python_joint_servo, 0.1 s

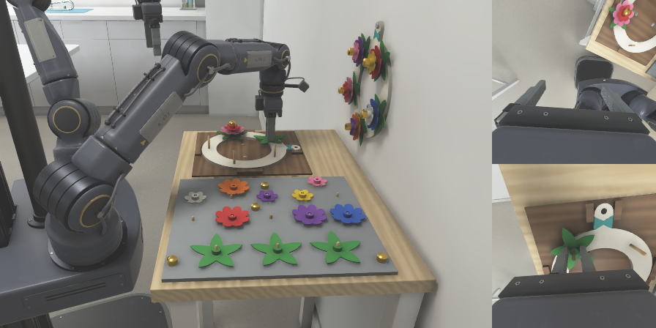R joints -32 61 -5 47 -13 82 51, 575 57 29, 0 0 -100, -31 -95 0, 23. L joints -17 -11 -2 91 -20 105 10, 299 279 251, 0 0 -100, 0 -100 0, 110. Torso joints 400. Base. Camera 127 -875 473, 33 82 -47, 93 -37 1
right.servo_j([-0.559, 1.073, -0.086, 0.818, -0.231, 1.430, 0.883])
right.gripper.move(0.023)
left.servo_j([-0.291, -0.186, -0.034, 1.581, -0.356, 1.824, 0.181])
left.gripper.move(0.110)
torso.move(0.400)
base.move(0.000, 0.000, 0.000)

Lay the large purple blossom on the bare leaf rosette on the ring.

right.servo_j([-0.567, 1.068, -0.086, 0.781, -0.229, 1.473, 0.880])
